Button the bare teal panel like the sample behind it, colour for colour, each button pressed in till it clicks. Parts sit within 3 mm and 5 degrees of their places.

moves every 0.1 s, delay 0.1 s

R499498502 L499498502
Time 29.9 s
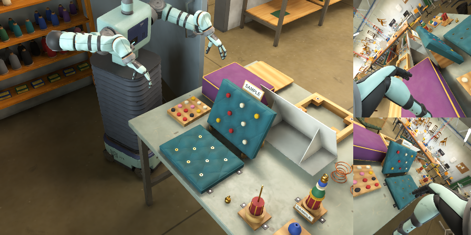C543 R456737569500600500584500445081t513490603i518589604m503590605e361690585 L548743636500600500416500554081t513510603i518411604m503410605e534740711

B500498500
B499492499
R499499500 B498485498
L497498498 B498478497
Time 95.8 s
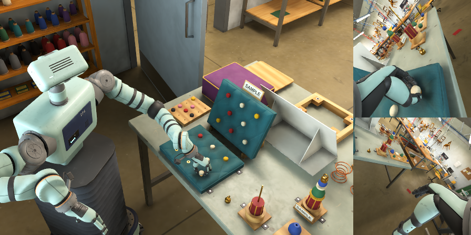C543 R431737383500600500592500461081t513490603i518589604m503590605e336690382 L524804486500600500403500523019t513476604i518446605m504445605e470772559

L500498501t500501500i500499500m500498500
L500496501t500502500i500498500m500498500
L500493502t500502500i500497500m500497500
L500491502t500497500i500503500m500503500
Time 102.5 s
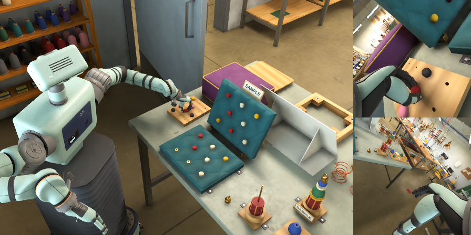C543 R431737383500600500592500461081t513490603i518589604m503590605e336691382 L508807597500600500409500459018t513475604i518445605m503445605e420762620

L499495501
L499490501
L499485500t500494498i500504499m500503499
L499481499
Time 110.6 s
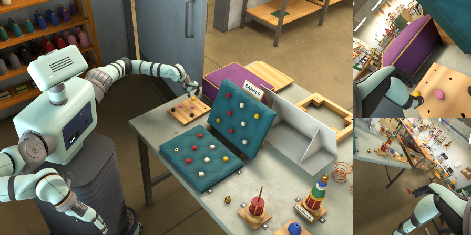C543 R431737383500600500592500461081t513490603i518589604m503590605e336691382 L519794616499600499414499450031t513483604i518439606m504439605e427751623

L502513517
L500508507
L499502501
hold
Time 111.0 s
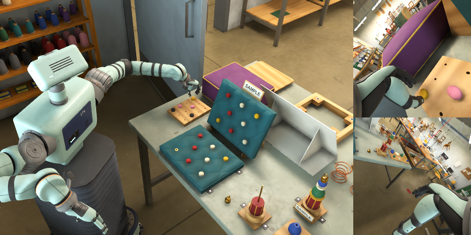C543 R432737383500600500592500461081t513490603i518589604m503590605e336691382 L520799623499600500414499450031t513483604i518439606m504439605e426753623

hold
L499507499
L499515499
L499516500
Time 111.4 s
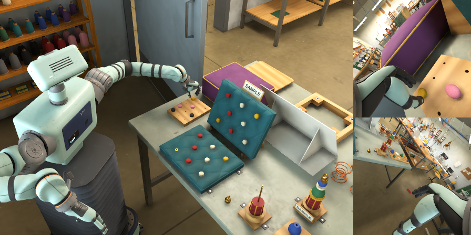C543 R431737383500600500592500461081t513490603i518589604m503590605e336691382 L520802623499600500414500450031t513483604i518439606m504439605e426754622

L499513500t500498500i500503500m500503500
L499507500t500492500i500506500m500505500
L499503499t500491500m500505500
Lt500496500i500506500m500505500
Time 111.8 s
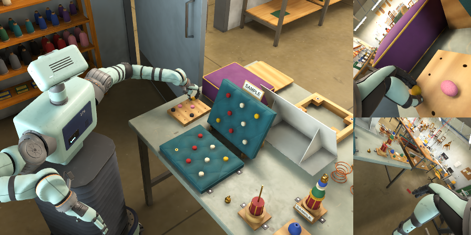C543 R432737383500600500592500461081t513490603i518589604m503590605e336691382 L520807623500600500414500450024t513479604i518442606m504442605e426757621

Lt500501500i500506500m500505500
Lt500498499i500503499m500501499
Lt501492498i500504498m500500499
Lt501489497i500504498m500500499
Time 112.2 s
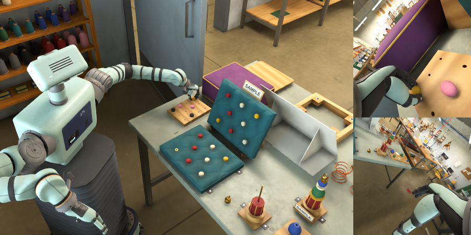C543 R431737383500600500592500461081t513490603i518589604m503590605e336691382 L520807623500600500414500450020t513478604i518445606m504445605e426758621

L498500500i500505499m500502500
L498499500m500503499
L498496500i499506499
L499491500t500493498i499507498
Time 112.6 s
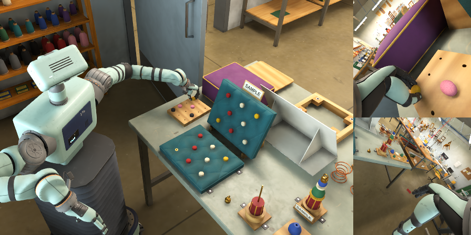C543 R431737383500600500592500461081t513490603i518589604m503590605e336691382 L520807623500600500414500450018t513475604i518445606m503444605e426758621

L499485500t500496499i500505498m500502499
L499481498
L498479490500501500500t500495499i500504499
L497480479500503500500
